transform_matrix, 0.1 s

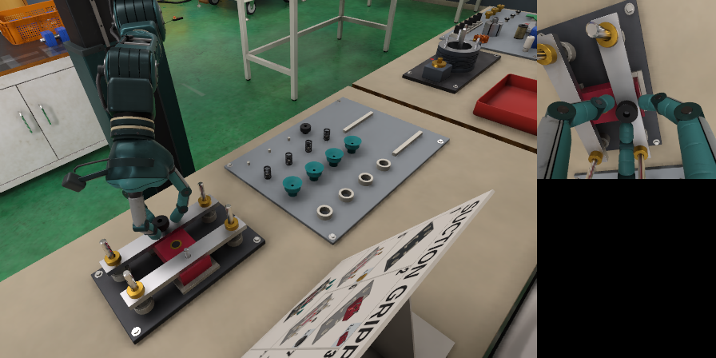R 448 -273 924, 6 -5 -100, -65 75 -8, 35, tips 0 -26 152, 22 13 152, -22 13 152. Base. Camera 869 -424 1350, -53 53 -66, 74 67 -6
matrix: -0.754 -0.654 0.064 0.448 -0.657 0.752 -0.051 -0.273 -0.015 -0.080 -0.997 0.924; gripper: 0.035; thumb: 0.000 -0.026 0.152; index: 0.022 0.013 0.152; middle: -0.022 0.013 0.152
base: 0.000 0.000 0.000

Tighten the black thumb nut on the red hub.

matrix: -0.754 -0.653 0.064 0.447 -0.656 0.753 -0.050 -0.272 -0.015 -0.080 -0.997 0.923; thumb: 0.000 -0.025 0.152; middle: -0.023 0.012 0.152
